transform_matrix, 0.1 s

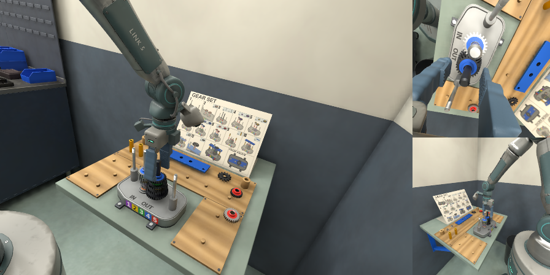R 384 -270 132, 8 -2 -100, 95 -30 8, 58. Base. Camera -104 -390 503, 89 0 -45, 8 -98 16
matrix: 0.305 0.949 0.079 0.384 0.952 -0.304 -0.021 -0.270 0.004 0.082 -0.997 0.132; gripper: 0.058
base: 0.000 0.000 0.000

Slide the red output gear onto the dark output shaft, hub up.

matrix: 0.246 0.966 0.080 0.387 0.969 -0.246 -0.015 -0.280 0.005 0.081 -0.997 0.178; gripper: 0.055
